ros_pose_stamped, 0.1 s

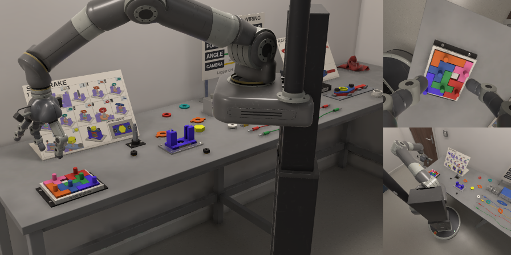R 676 160 982, 1 -4 -100, 88 -47 3, 59, tips 0 -42 176, 30 125 157, 0 40 178, -30 123 159. Base. Camera 34 1389 1582, 14 -92 -38, -99 -15 -1
pose: {position: {x: 0.6755, y: 0.1597, z: 0.9818}, orientation: {x: 0.858, y: 0.513, z: -0.006, w: 0.019}}
gripper: {position: 0.0591}
thumb: {thumb_x: 0.0000, thumb_y: -0.0423, thumb_z: 0.1757}
index: {index_x: 0.0303, index_y: 0.1245, index_z: 0.1568}
middle: {middle_x: 0.0000, middle_y: 0.0401, middle_z: 0.1781}
ring: {ring_x: -0.0303, ring_y: 0.1225, ring_z: 0.1590}
base: {forward: 0.0000, left: 0.0000, turn_left: 0.000}

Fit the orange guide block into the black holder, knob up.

finished: true
